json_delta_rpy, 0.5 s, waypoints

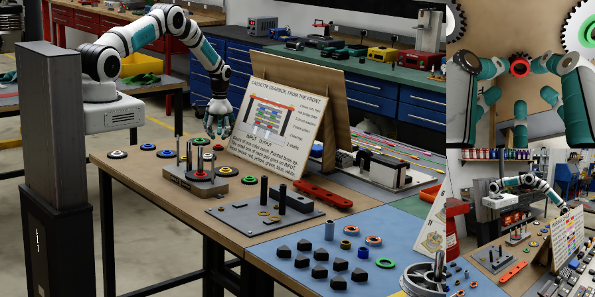R 690 242 56, 0 0 -100, 97 26 0, 52, tips 0 -34 146, 32 -11 146, 20 28 147, -20 27 147, -32 -11 146. Base. Camera -803 -1834 817, 56 77 -31, 81 -59 2

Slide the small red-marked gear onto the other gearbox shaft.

{"arm": {"position": {"x": -1.9, "y": 0.0, "z": -52.3}, "rotation": {"roll": 0.2, "pitch": 0.0, "yaw": -6.1}, "thumb": {"thumb_x": 0.0, "thumb_y": -0.2, "thumb_z": 0.1}, "index": {"index_x": 0.3, "index_y": -0.2, "index_z": 0.1}, "middle": {"middle_x": -0.1, "middle_y": 0.2, "middle_z": -0.5}, "ring": {"ring_x": 0.0, "ring_y": -0.1, "ring_z": -0.5}, "little": {"little_x": -0.3, "little_y": -0.2, "little_z": 0.1}}}
